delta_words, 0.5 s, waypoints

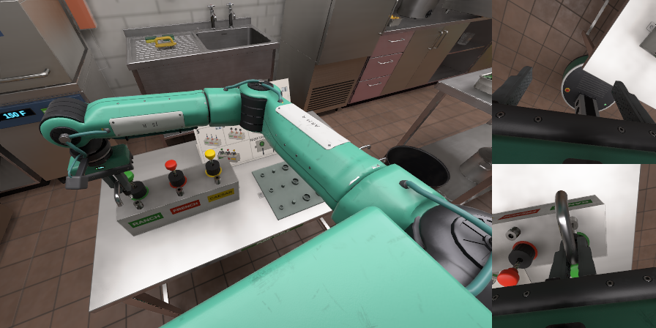R -324 429 299, -1 100 1, -92 0 -38, 10. L -527 373 94, 0 100 0, 74 0 67, 110. Base. Head -27 48. Camera 649, 0 75 66, 100 0 0

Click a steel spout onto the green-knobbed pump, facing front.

R right 2 down 24 away 1 tipaway 0 close 10 L left 1 B500500500 E501500
